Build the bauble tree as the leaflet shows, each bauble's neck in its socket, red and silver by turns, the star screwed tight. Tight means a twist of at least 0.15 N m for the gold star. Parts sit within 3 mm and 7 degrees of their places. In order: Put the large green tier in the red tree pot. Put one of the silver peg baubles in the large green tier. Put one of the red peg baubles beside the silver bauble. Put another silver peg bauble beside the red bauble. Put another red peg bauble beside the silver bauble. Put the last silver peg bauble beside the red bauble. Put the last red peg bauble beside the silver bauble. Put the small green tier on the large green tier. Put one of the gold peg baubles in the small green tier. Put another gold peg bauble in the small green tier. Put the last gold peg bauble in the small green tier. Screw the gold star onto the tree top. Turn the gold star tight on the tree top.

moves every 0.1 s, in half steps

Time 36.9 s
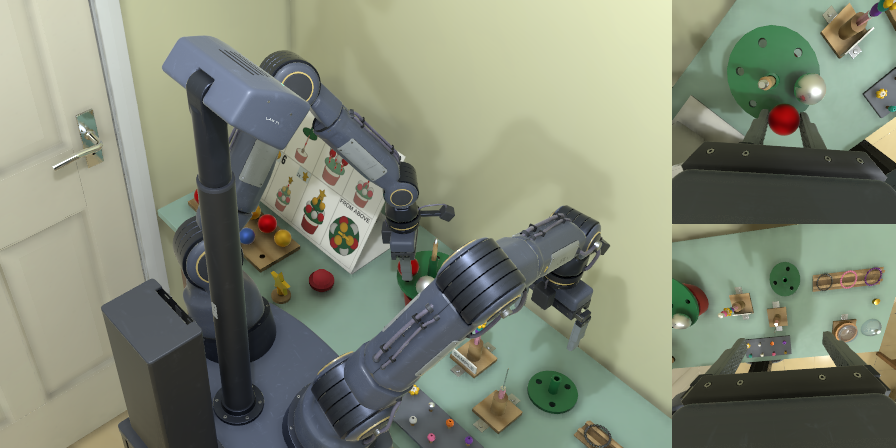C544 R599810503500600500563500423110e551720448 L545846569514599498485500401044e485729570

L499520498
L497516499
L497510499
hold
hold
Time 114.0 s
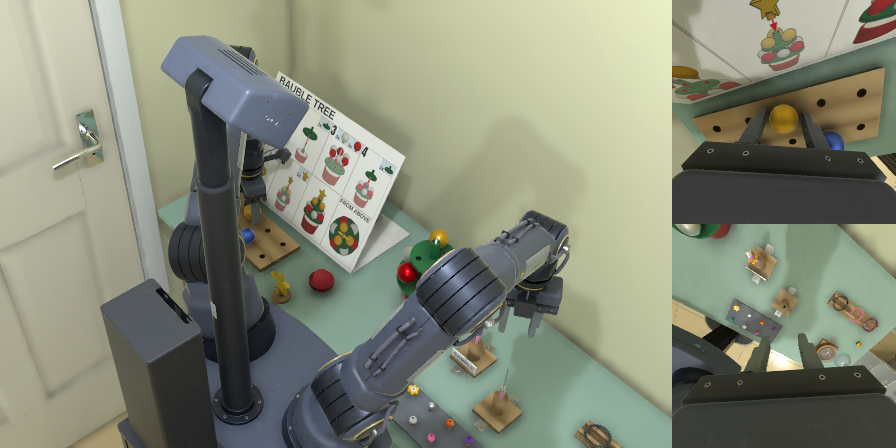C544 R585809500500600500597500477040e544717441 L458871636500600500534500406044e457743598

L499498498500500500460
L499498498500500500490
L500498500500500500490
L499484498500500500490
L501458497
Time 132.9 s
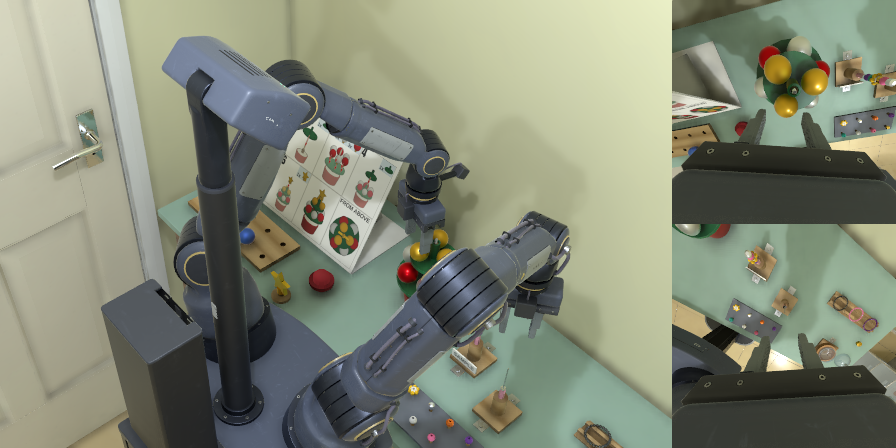C544 R585809499500600500597500477040e544717441 L547825571500600500542500409052e485722552

L453492502500466500500
L450504505500462500500
L450506505500462500500e477488487
L450508505500460500500
L447508504500460500500
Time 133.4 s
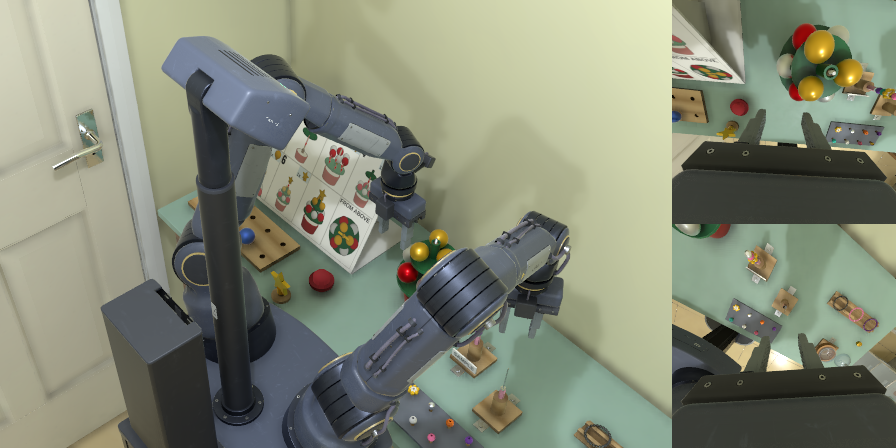C544 R585809499500600500597500477040e544718441 L535826572500600500569500428052e478718549

L447508504500460500500
L447506504500462500500
L447508504500460500500
L450508505500460500500
L447508504498460501500
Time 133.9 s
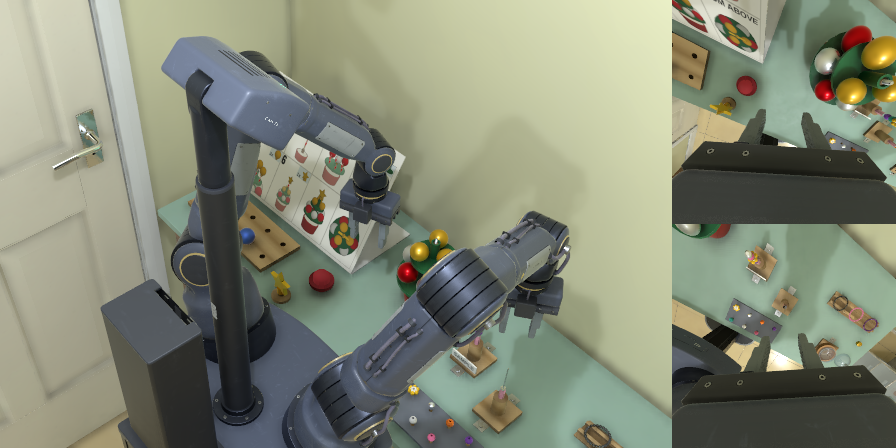C544 R585809500500600500597500477040e544718441 L522828573500600500591500458052e471715548

L447506504500462500500
L447506504500462500500
L450506505500462500500
L450508505500460500500
L449508503500460500500
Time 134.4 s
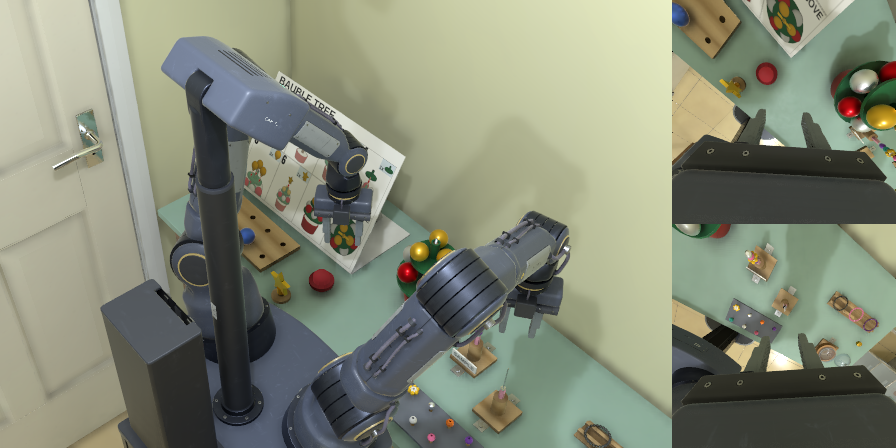C544 R585809500500600500597500477040e544718441 L509830574501600500600499491052e464713547

L447508504501460502500
L447508504501462502500
L449510503500462500500
L447510504500460500500
L448510506500462500500
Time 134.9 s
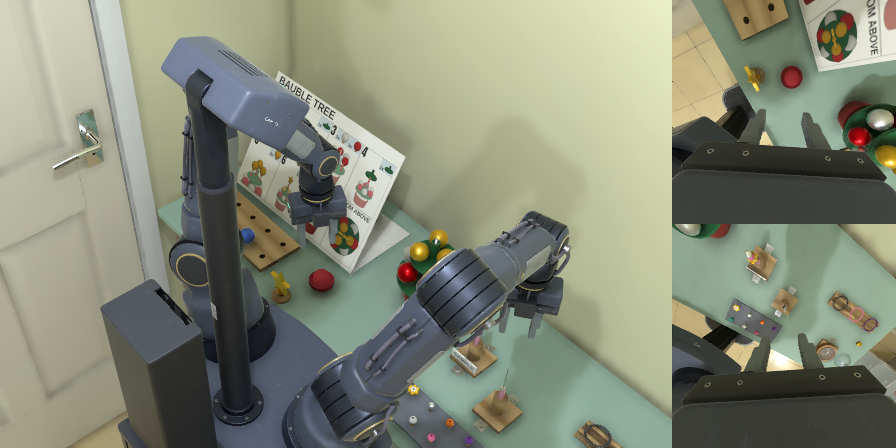C544 R585809500500600500597500477040e544718441 L496833575500600500596500527052e457712546

L447512504500462500500e489498495
L447516504500460500500e495498496
L446522502500460500500e501500502
L447538504500464500500e519506514
L450552505501470502500e540512531
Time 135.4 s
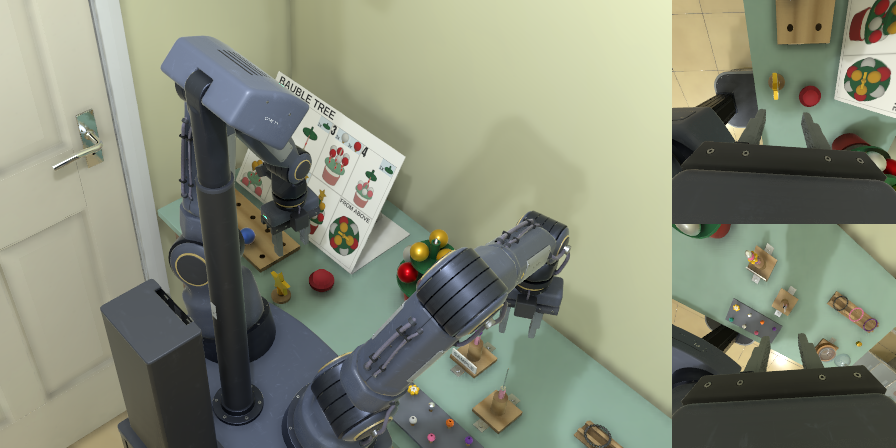C544 R585809500500600500597500477040e544717442 L483838576501600500581499558052e456712547

L462560504501478502500e554518545
L477556501500488500500
L487536499
L494514499
L499502498
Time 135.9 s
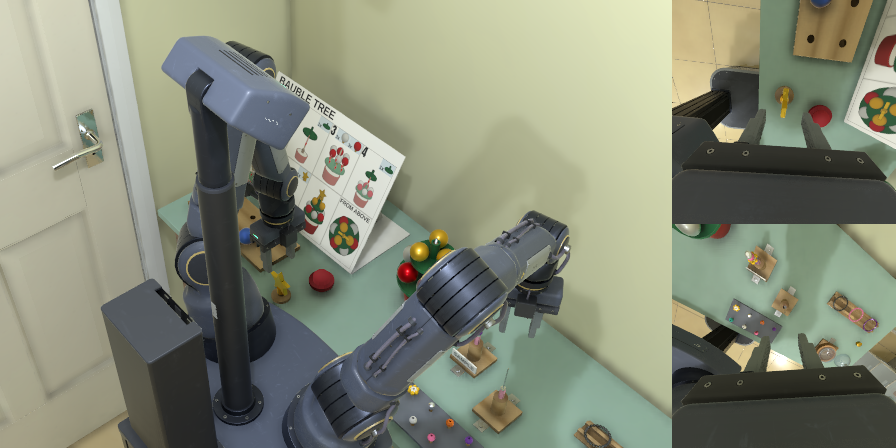C544 R585809500500600500597500477040e544718441 L477850577500600500575500567052e466716557

hold
hold
hold
L500520500500502500479
L500544500500504500500
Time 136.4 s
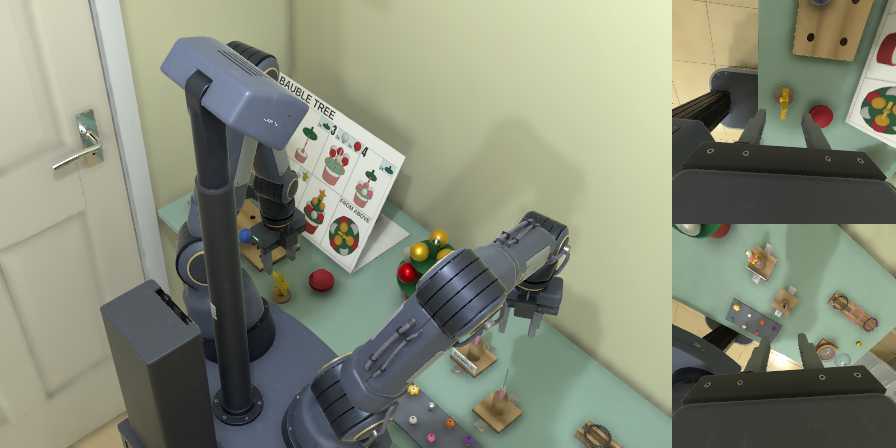C544 R585809499500600500597500477040e544718442 L477853577500600500575500566051e467717558

L499560498
L499560498
L499552498
L499542498
L499526498
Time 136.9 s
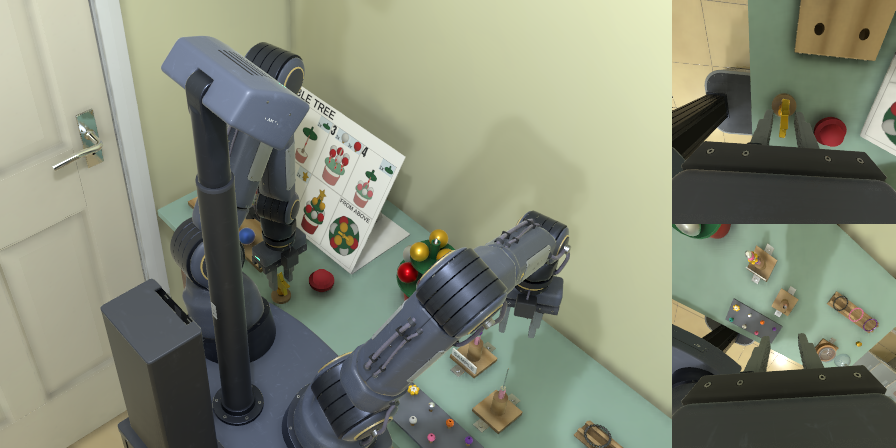C544 R585809500500600500597500477040e544718441 L477866577500600500576500565031e477729576

L499512498
hold
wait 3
L497500499500500500470
hold
hold
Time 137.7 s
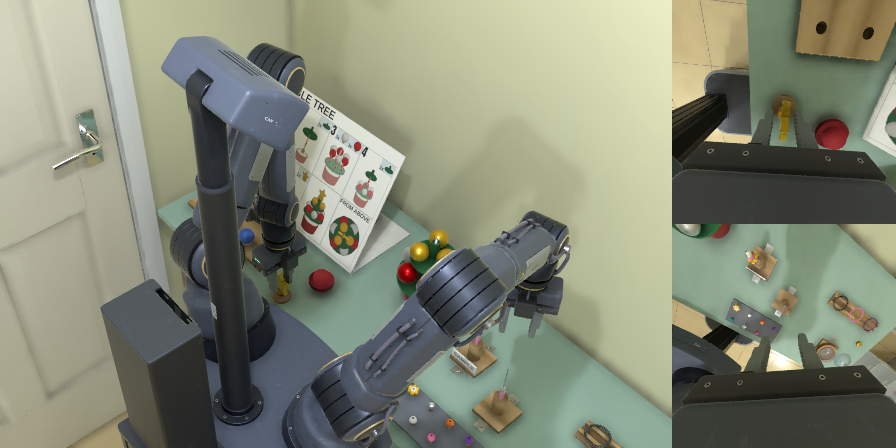C544 R585809500500600500597500477040e544718441 L477867577500600500576500565023e478731578

hold
L499498498
hold
L499494498
L499472498
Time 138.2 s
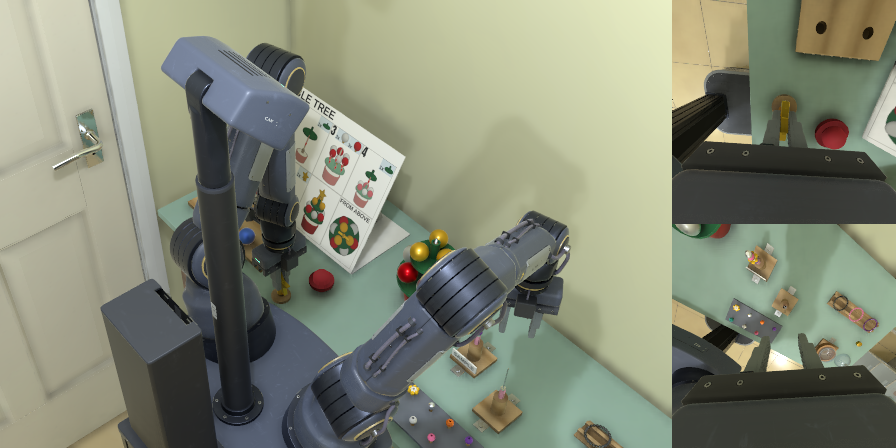C544 R585809500500600500597500477040e544718441 L477867576500600500576500565010e478730577

L502444499
L511420498500502500500
L525408498500504500500e450436389
L538402496500506500500e433446393
L547400498500506500500e424458409
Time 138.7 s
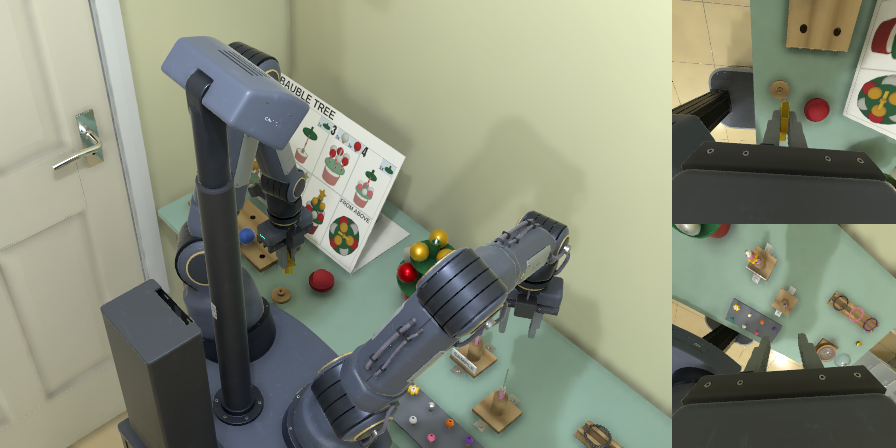C544 R585809500500600500597500477040e544718442 L482847576500600500578500563010e466715554

L560408496500506500500e440474432
L576416495501506502500e467488455
L593430495501506502500e504496466
L602444494500506500500e534502475
L611456493500506500500
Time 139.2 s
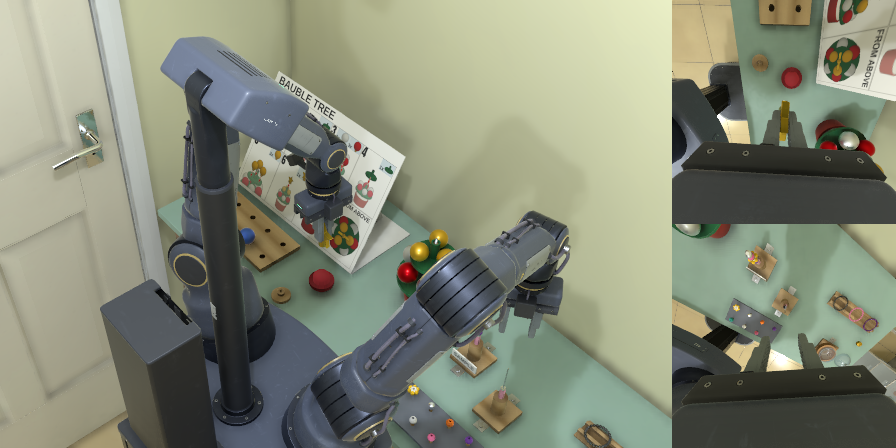C544 R585809500500600500597500477040e544718442 L503827575500600500581500559010e460712542

L610464491500506500500
L613468492499506498500
L614470491499506498500
L614472491
L613472492501504497500
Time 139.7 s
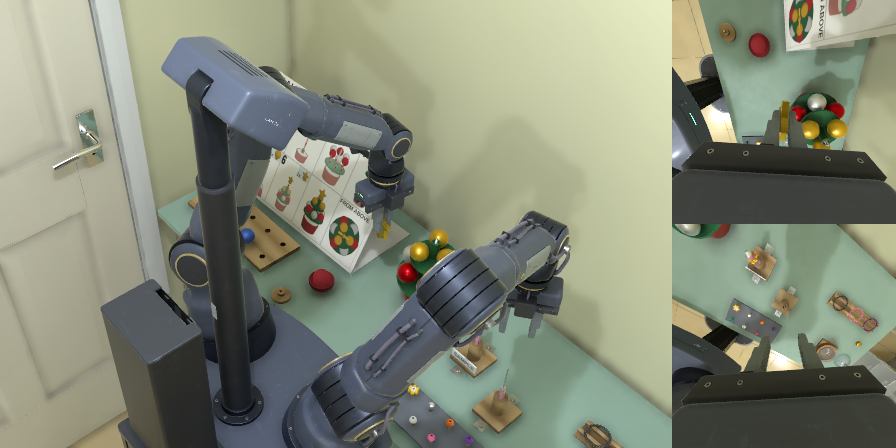C544 R585809500500600500597500477040e544718441 L532819573499600500584501555010e479716537

L609472494501506497500
L602476494499506498500
L582490493500504500500
L557506495
L528510498501502497500
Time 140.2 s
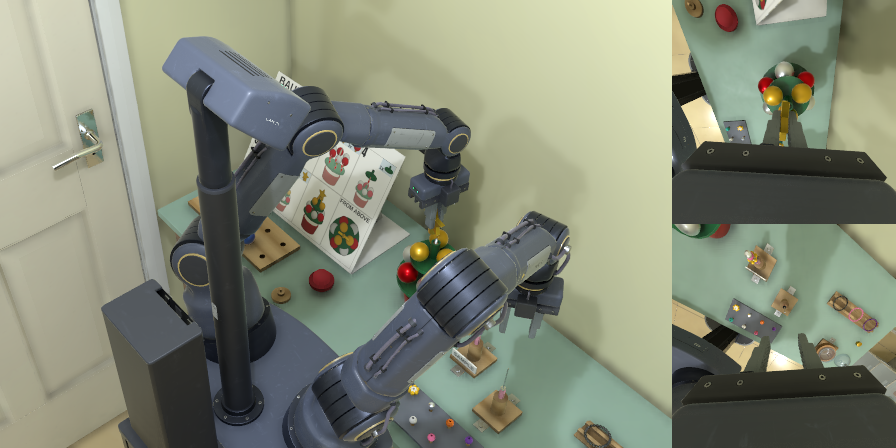C544 R586809499500600500597500477040e544718441 L556816572499600500586501552010e494725536

L507506500
hold
hold
hold
L500508500
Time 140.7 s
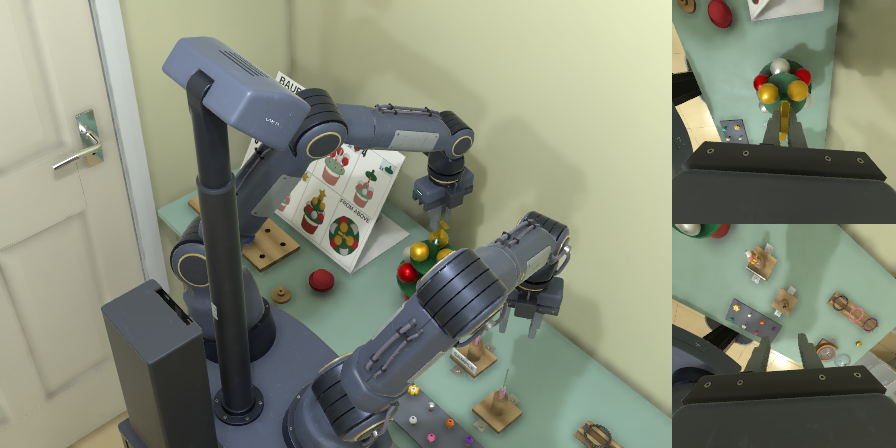C544 R585809499500600500597500477040e544718441 L558817572500600500586500551010e495725537

L502518499
L499522498
L497518499
L497514499
L497514499
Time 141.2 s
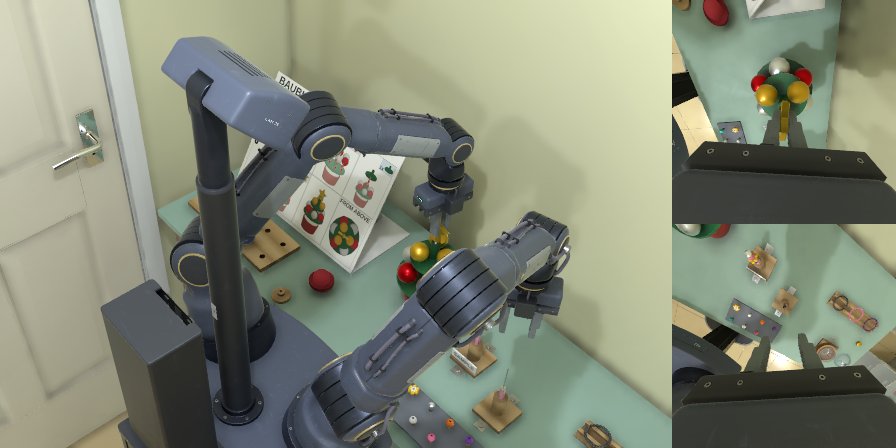C544 R585809499500600500597500477040e544718441 L558820572500600500586499551010e497726537

L497514499
hold
hold
hold
L499502498
L499492498
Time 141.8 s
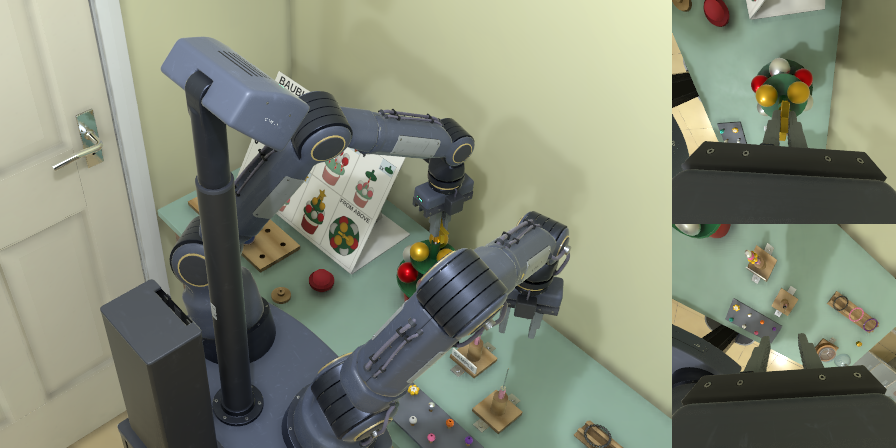C544 R585809500500600500597500477040e544718442 L558820572500600500586500551010e497727537

L499480498
L497474499
L496480501
hold
L497496499
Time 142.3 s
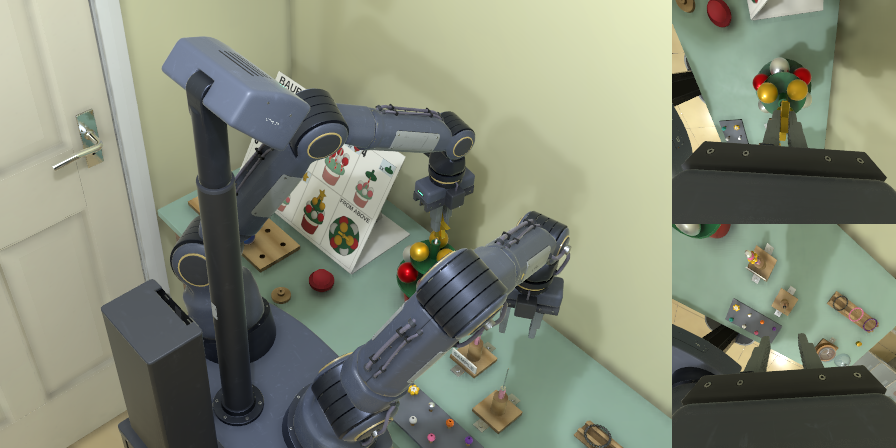C544 R586809499500600500597500477040e544718441 L558817572500600500586500551010e496725537

hold
hold
L496508501
L494516502
L494520502
L494518502
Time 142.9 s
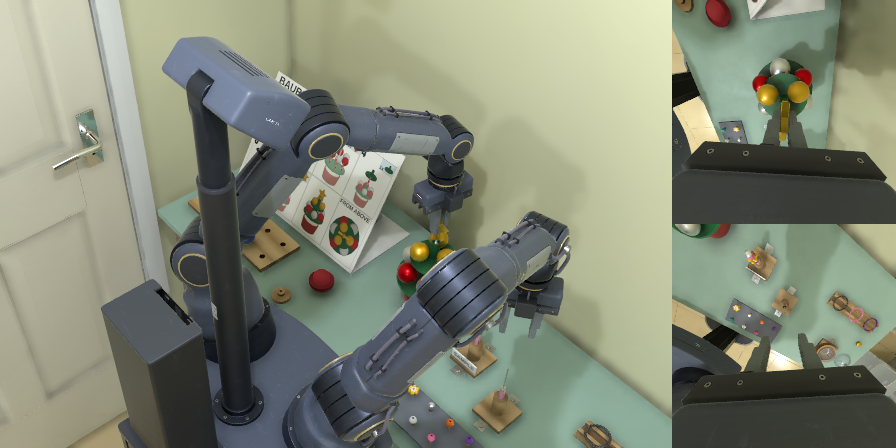C544 R586809499500600500597500477040e544718441 L558819572500600500586500551010e496726537

L496516501
L497512499
L496510501
hold
L496502501
hold
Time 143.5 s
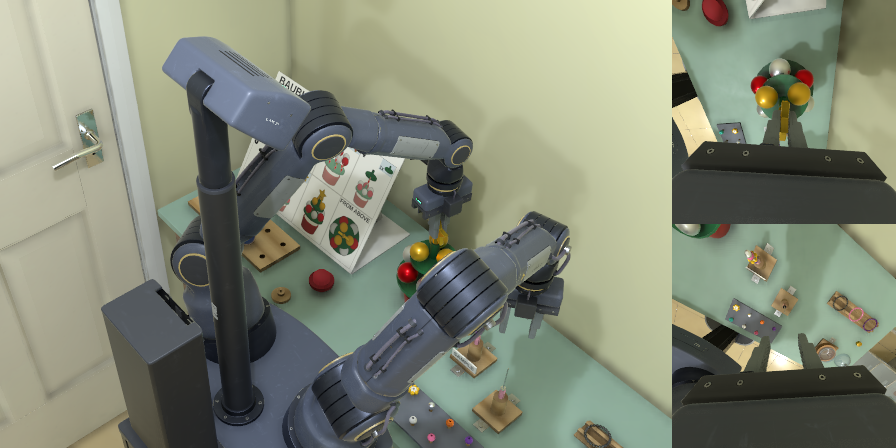C544 R586809499500600500597500477040e544718441 L558822572500600500586500551010e497727537

L496502501500506500500
L497502499500544500500
L497502499500586500500
L497502499500608500500
L497502499500612500500
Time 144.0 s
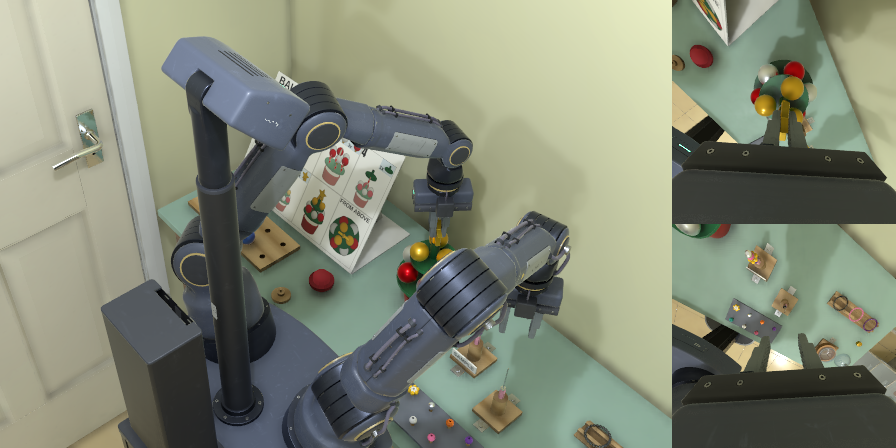C544 R585809499500600500597500477040e544718441 L558822572500600500600500494010e495726542

L497502499500614500500
L497502499500612500500e491500533
L499502498500612500500
L499502498500614500500
L499502498500614500500
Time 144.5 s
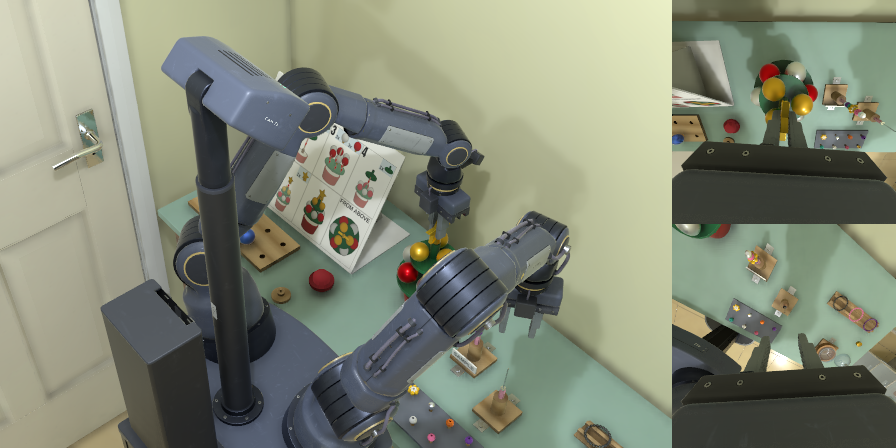C544 R585809500500600500597500477040e544718441 L558822572500600500550500413010e492725551

L499502498500614500500
L499502498500616500500
L499502498500616500500
L501502497500612500500
L501502497500612500500
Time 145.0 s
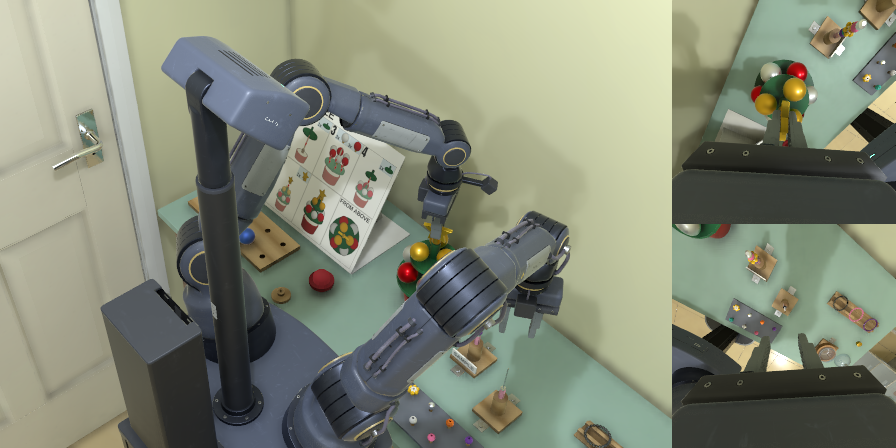C544 R585809500500600500597500477040e544718441 L558822572500600500453500412010e489727560

L499502496500614500500
L498502497499612498500
L498502497499612498500
L498502497500612500500e497510524
L499502496500614500500
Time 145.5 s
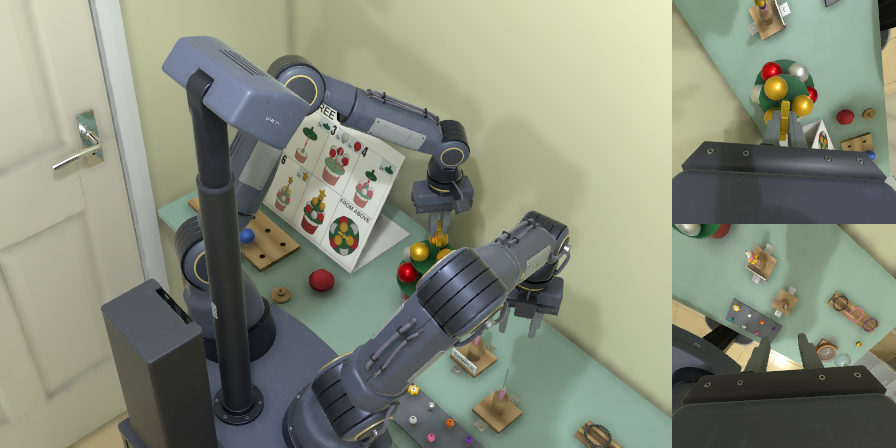C544 R585809500500600500597500477040e544718441 L558822572500600500400500491010e487729568

L498502497500612500500
L498502497500614500500
L498502497500612500500
L498502497500614500500
L498502497500604500500
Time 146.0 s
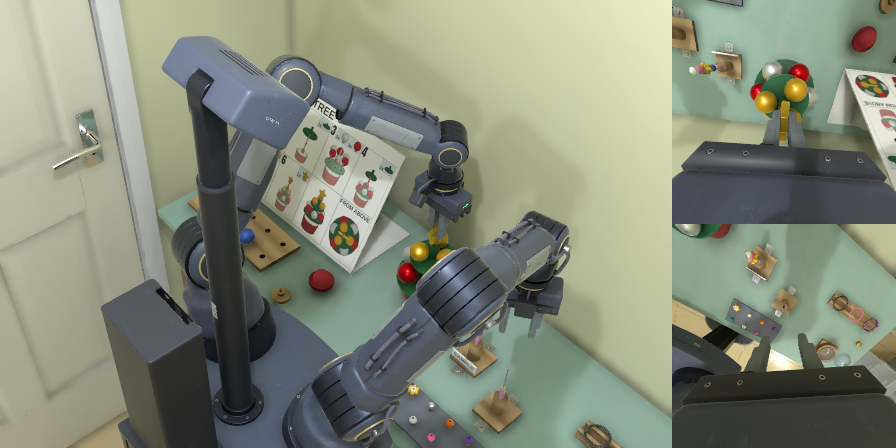C544 R585809500500600500597500477040e544717441 L558822572500600500438500579010e486733575

L496502498500568500500
L496502498500530500500
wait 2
L496502498500500500540
L496502498500500500540
L496502498500500500540
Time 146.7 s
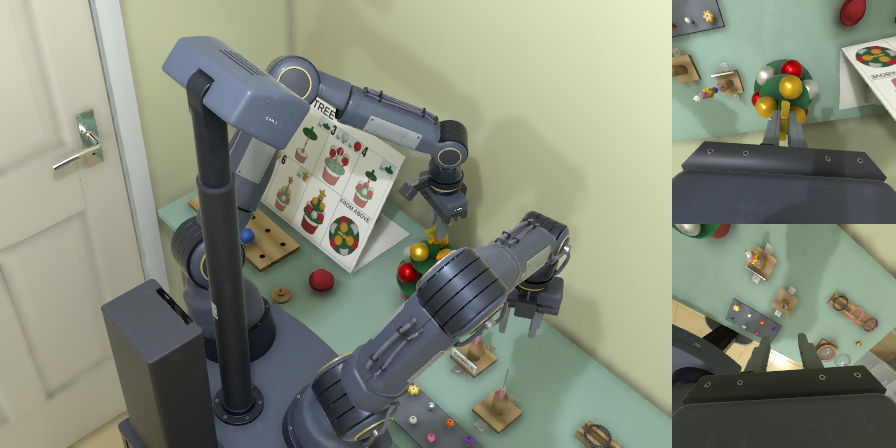C544 R585809500500600500597500477040e544717441 L558822572500600500456500590010e485734577

L496502498500500500540
L496502498500500500540
L499498498500500500540
L499498498500500500536
hold
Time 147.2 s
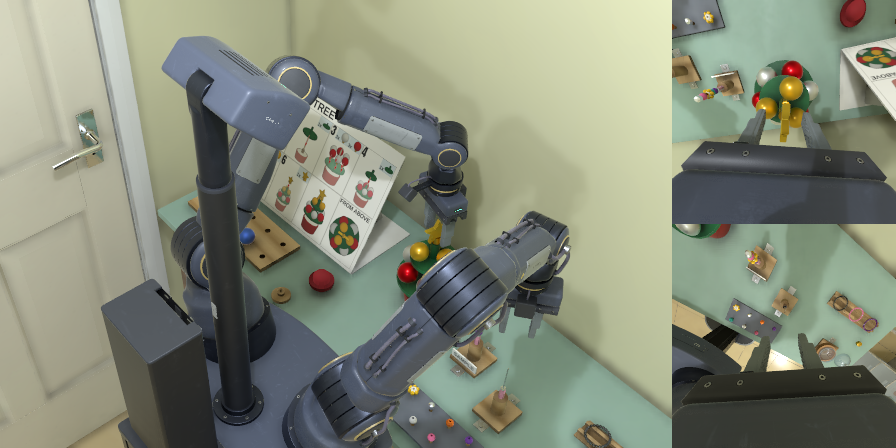C544 R585809500500600500597500477040e544717441 L558822572500600500456500590059e485734577

hold
hold
L497498499500494500500
L497496499500456500500
L498496501500416500500
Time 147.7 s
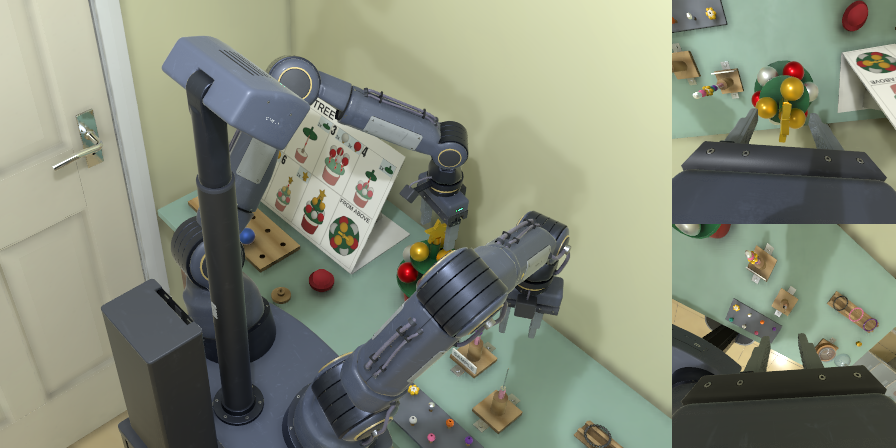C544 R585809500500600500597500477040e544717441 L558822572500600500446500584074e485734576

L500496500499396498500
L499498498500390500500
L497498499500392500500
L497498499500392500500
L497498499500392500500
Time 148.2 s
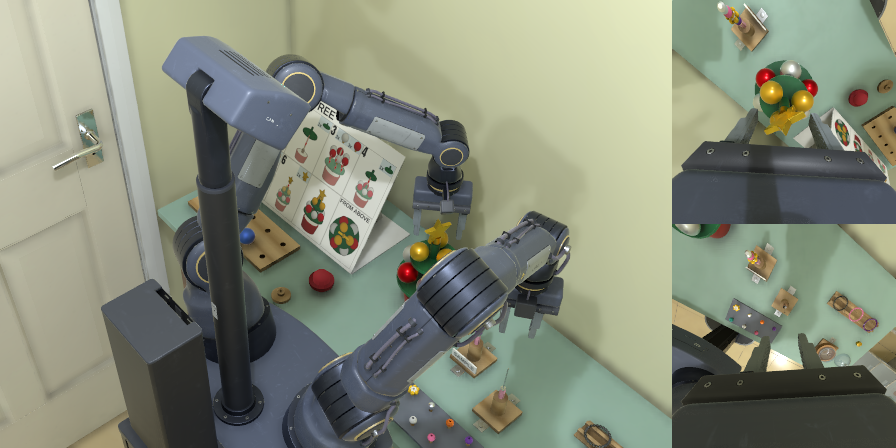C544 R585809500500600500597500477040e544717441 L558822572500600500400500504074e487730570

L497498499500390500500
L497498499500390500500e510488464
L497500499500390500500
L497500499500392500500
L498500501500392500500
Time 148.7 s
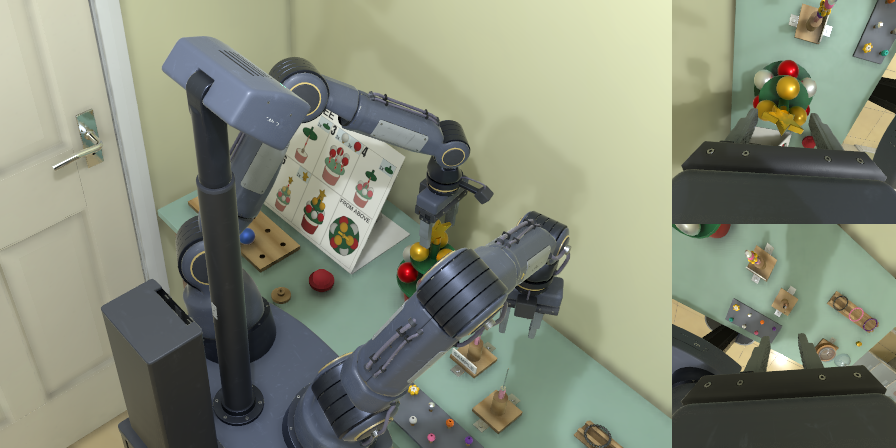C544 R585809499500600500597500477040e544718441 L558822572500600500442500419074e489727562

L498498501500392500500
L497498499500390500500
L497498499500390500500
L497500499500392500500
L499498498500390500500
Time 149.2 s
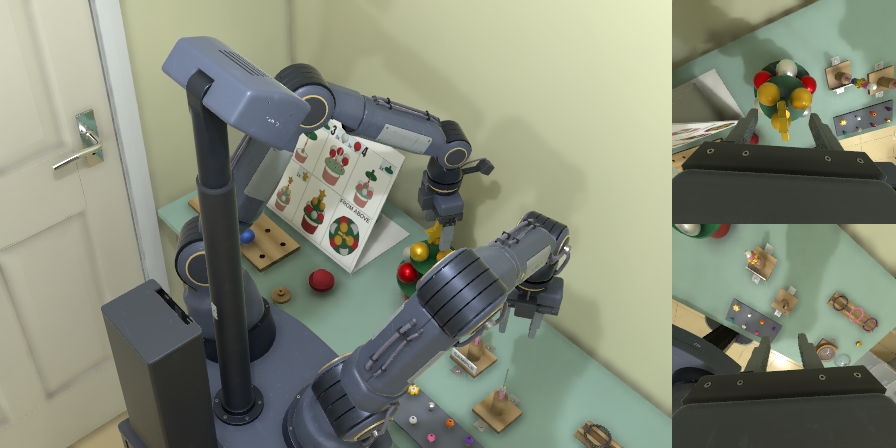C544 R585809499500600500597500477040e544718441 L558822572500600500535500406074e491726554

L497498499500392500500
L497498499500390500500
L497500499500390500500
L497498499499392498500e517502460
L498498501499390498500
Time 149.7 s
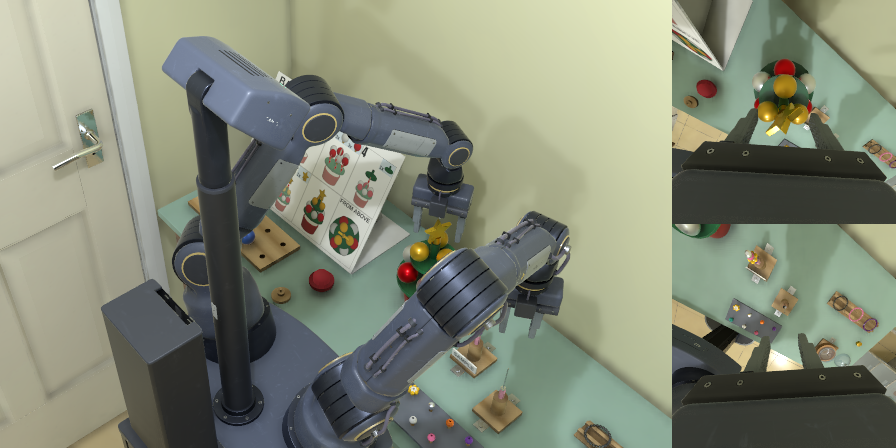C544 R586809500500600500597500477040e544718441 L558822572500600500597500477074e494725545

L497498499500392500500
L497500499500392500500
L497500499500392500500
L498500501500392500500
L498498501500390500500
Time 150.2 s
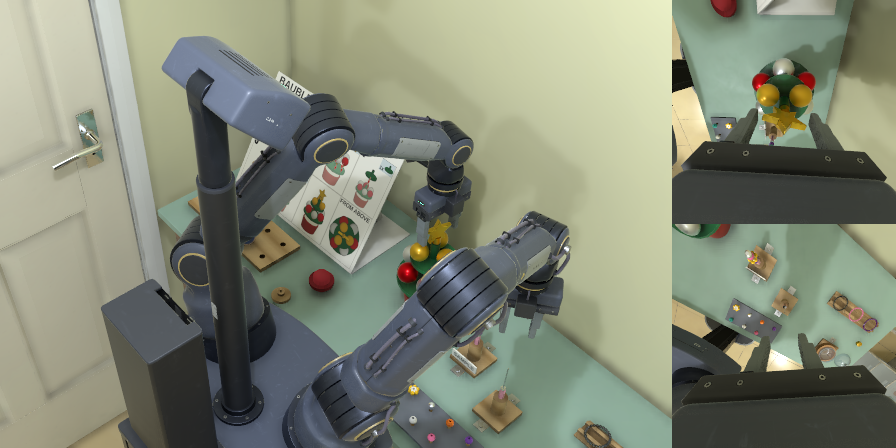C544 R585809499500600500597500477040e544717441 L558822572500600500573500568074e499727535

L497498499500392500500
L497498499500392500500
L497500499500390500500
L497500499500390500500
L497500499500398500500
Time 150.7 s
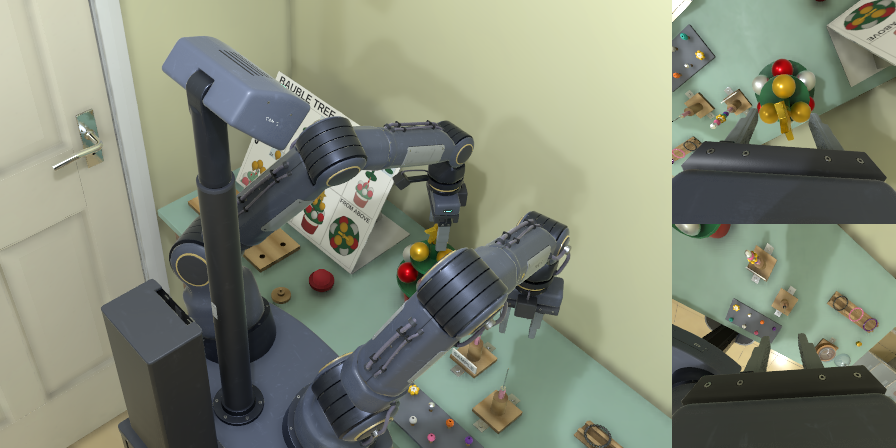C544 R586809499500600500597500477040e544717441 L558822572500600500484500599074e503731526

L498498501502434499500
hold
hold
hold
L497498499500500500460
L497498499500500500460
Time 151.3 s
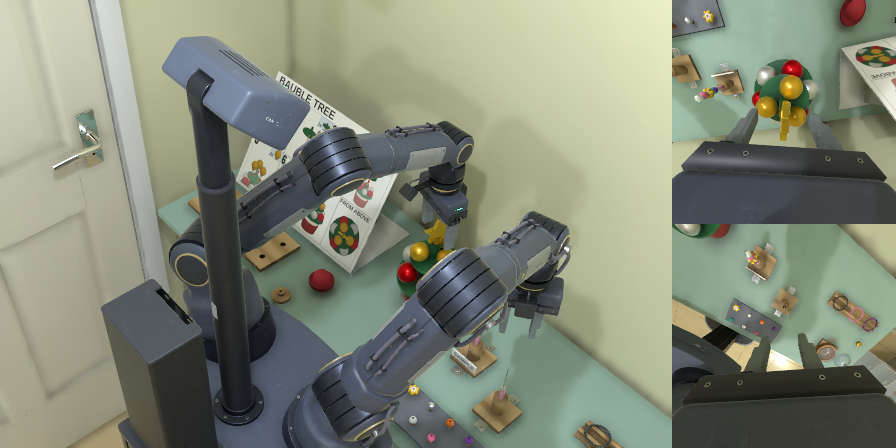C544 R586809499500600500597500477040e544717441 L558822572500600500456500590074e505733523

L497500499500500500460
L497500499500500500460
L497498499500500500460
L496498501499500498460
hold
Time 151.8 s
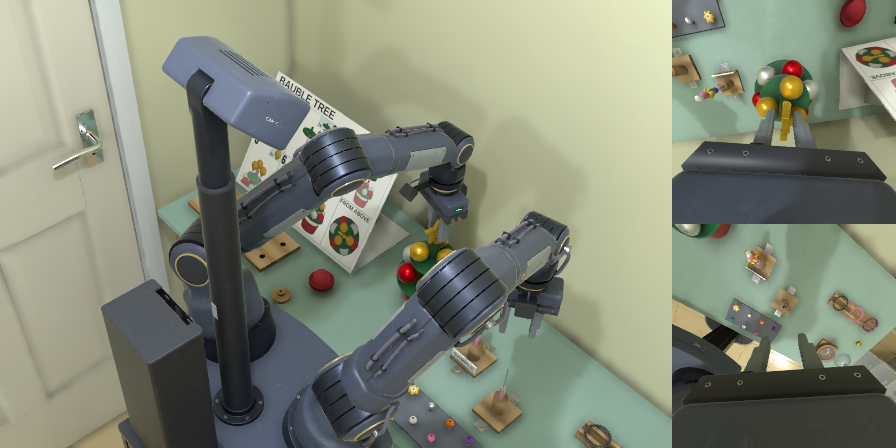C544 R586809499500600500597500477040e544717441 L558822572500600500456500590019e504733523

hold
hold
hold
L499500498500524500500
L499500498500566500500e494494516
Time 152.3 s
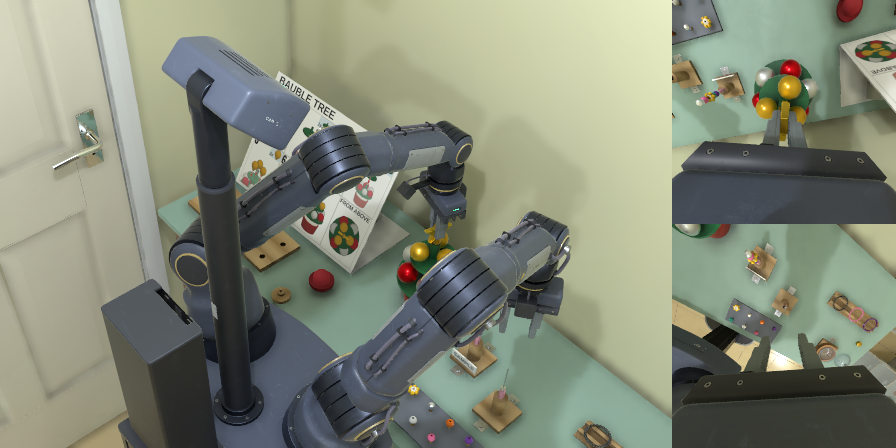C544 R585809499500600500597500477040e544717441 L558822572500600500466500594010e504732523

L499500498500598500500
L499500498500610500500
L497500499500610500500
L497500499500612500500
L499500498500610500500
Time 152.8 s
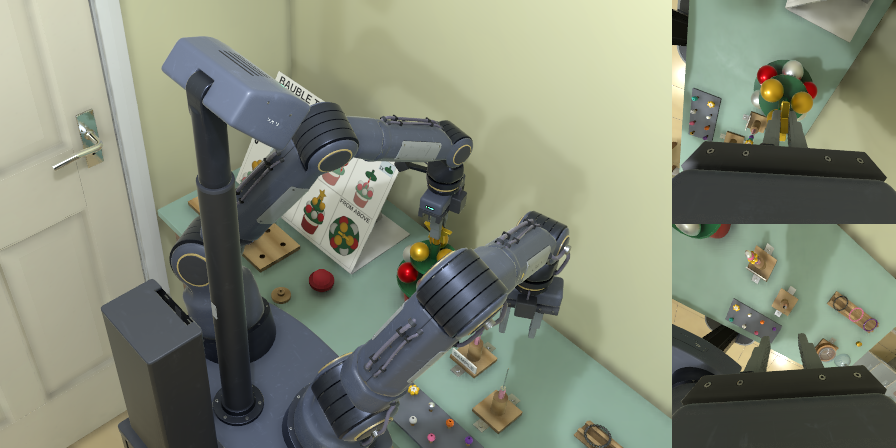C544 R585809500500600500597500477040e544718441 L558822572500600500559500581010e500728532

L499500498500608500500
L499500498500608500500
L497500499500610500500
L499500498500610500500
L499500498500610500500
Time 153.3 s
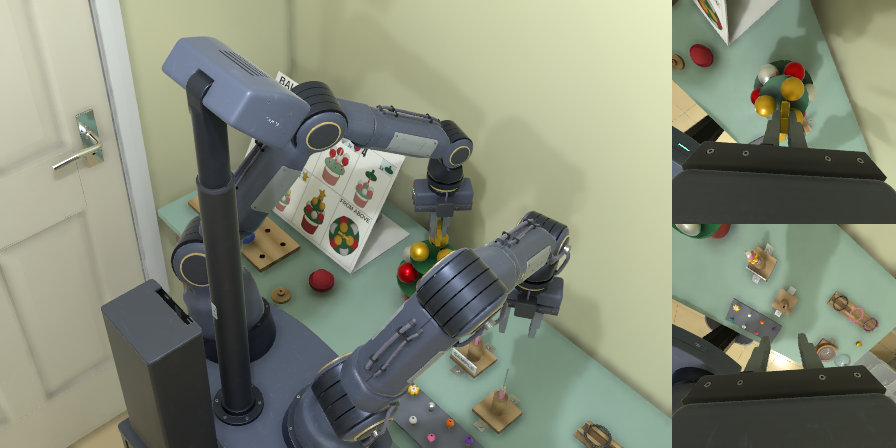C544 R585809500500600500597500477040e544718441 L558822572500600500600500495010e495726542

L498500497500610500500
L496500498500606500500
L497500499500610500500
L497500499500610500500
L497500499500610500500e493502529
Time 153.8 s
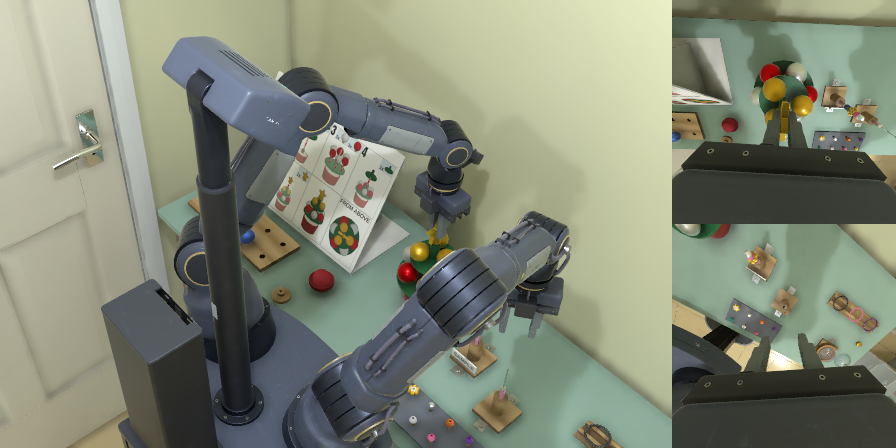C544 R585809500500600500597500477040e544718441 L558822572500600500552500415010e492726552

L498500497500610500500
L498500497500610500500
L496500498500610500500
L497500499499610498500
L497500499500608500500
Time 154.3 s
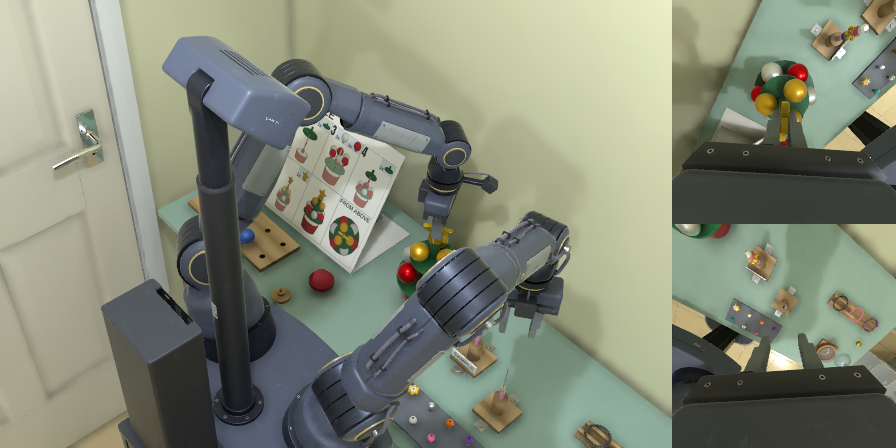C544 R585809500500600500597500477040e544717441 L558822572500600500458500409010e489727560

L498500497500608500500
L496500498500608500500
L497500499500608500500
L497500499500608500500
L497500499500610500500
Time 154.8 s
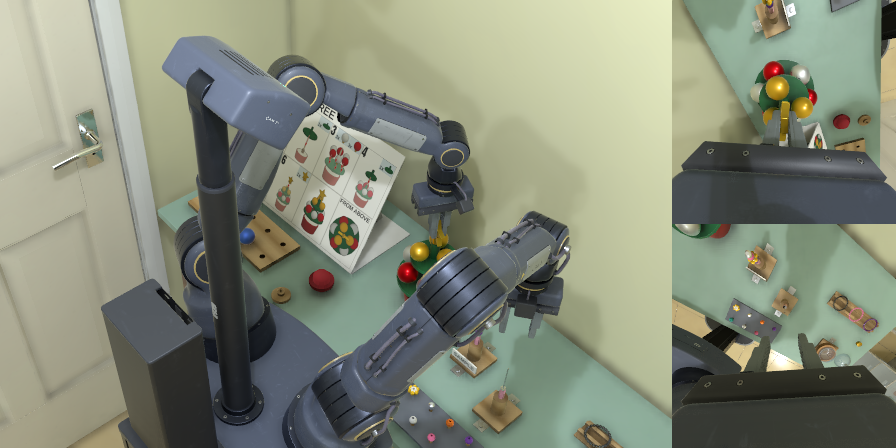C544 R585809500500600500597500477040e544717441 L558822572500600500401500483010e487729568

L497500499500612500500
L499500498500612500500
L499500498500610500500
L499500498500606500500
L499500498500610500500e497514521
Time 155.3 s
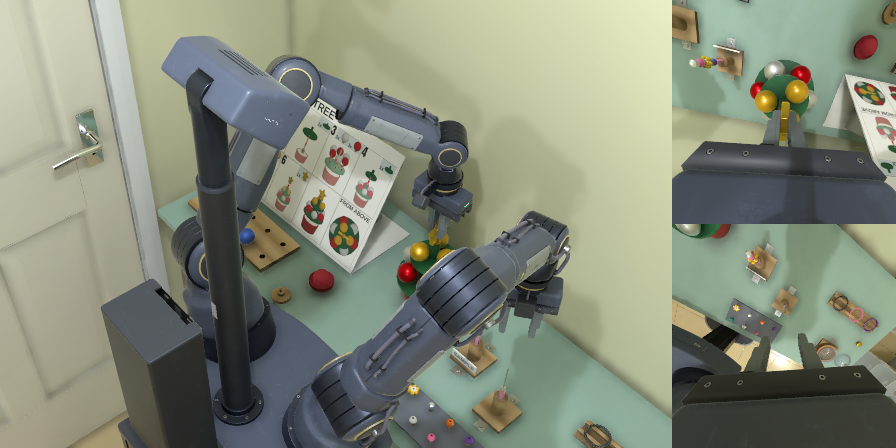C544 R585809500500600500597500477040e544717441 L558822572500600500432500573010e486733575

L499500498500586500500
L499500498500544500500
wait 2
L499500498500500500540
L499500498500500500540
L499500498500500500540
